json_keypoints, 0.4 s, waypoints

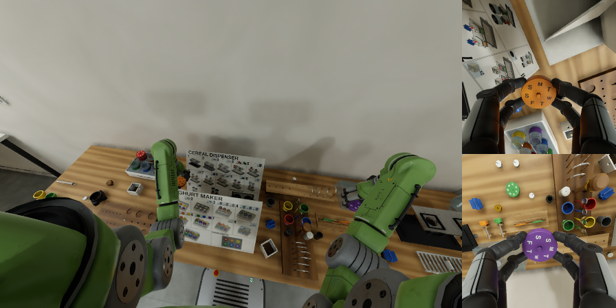R 434 -446 269, 0 -1 -100, 14 99 -1, 39, tips 20 -26 146, 18 29 146, -18 28 146, -18 -26 146. L 464 338 171, 0 0 -100, -91 42 0, 38, tips 18 26 146, 18 -27 146, -18 -29 146, -18 28 146. Base. Camera 109 12 882, 63 10 -77, 16 -99 0
{"right": {"points": [433.9, -445.0, 388.8, 429.7, -475.1, 269.1, 438.0, -417.0, 268.6], "thumb": [19.7, -25.5, 145.6], "index": [18.4, 29.2, 145.8], "middle": [-18.4, 28.5, 145.8], "ring": [-18.4, -26.0, 145.9]}, "left": {"points": [464.7, 338.4, 291.5, 438.3, 350.5, 171.5, 490.7, 326.4, 171.4], "thumb": [18.3, 26.3, 145.5], "index": [18.4, -27.4, 145.7], "middle": [-18.4, -28.6, 145.8], "ring": [-18.4, 27.5, 145.6]}, "base": [0.0, 0.0, 0.000]}

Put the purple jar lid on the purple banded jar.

{"right": {"points": [499.8, -372.6, 415.2, 497.5, -394.3, 295.2, 503.4, -350.5, 295.3], "thumb": [18.6, 3.9, 132.4], "index": [19.4, -13.8, 125.8], "middle": [-17.4, -14.5, 124.8], "ring": [-17.4, 15.0, 124.9]}, "left": {"points": [464.8, 338.7, 291.3, 445.1, 347.5, 171.4, 483.9, 329.6, 171.3], "thumb": [16.9, -3.6, 132.5], "index": [23.4, 14.6, 124.7], "middle": [-13.4, 13.7, 126.6], "ring": [-13.4, -14.4, 124.7]}, "base": [0.1, 0.1, 0.000]}
